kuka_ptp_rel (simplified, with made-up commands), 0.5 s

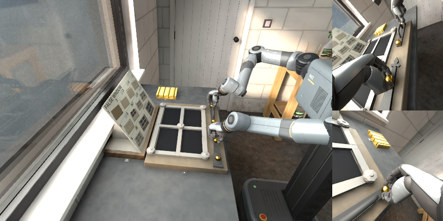R joints 67 64 -84 119 49 -97 133, 552 -227 28, 0 -1 -100, 51 -86 1, 17, tips 17 30 123, 25 64 124, 6 62 124, -14 43 56. L joints 88 70 -108 119 64 -24 33, 550 101 27, 0 0 -100, -64 77 0, 17, tips 17 -30 123, 25 -64 125, 6 -63 124, -14 -42 56. Torso joints 669. Base. Camera 704 861 718, 12 -81 -57, -99 -13 -1

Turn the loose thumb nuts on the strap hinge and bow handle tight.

R: PTP_REL {A1 -0.57, A2 3.14, A3 -0.79, A4 2.63, A5 -3.65, A6 5.40, A7 -7.02}
R: GRIP(20.2)
R: SET_thumb({thumb_x -1.8, thumb_y -21.4, thumb_z 6.3})
R: SET_index({index_x 1.1, index_y 12.6, index_z 3.0})
R: SET_middle({middle_x 0.0, middle_y 11.8, middle_z 4.4})
L: PTP_REL {A1 -5.16, A2 0.74, A3 4.38, A4 1.65, A5 -12.24, A6 -5.69, A7 15.65}
L: GRIP(20.2)
L: SET_thumb({thumb_x -2.3, thumb_y 20.1, thumb_z 6.0})
L: SET_index({index_x 1.0, index_y -11.4, index_z 3.2})
L: SET_middle({middle_x 0.0, middle_y -9.9, middle_z 3.1})
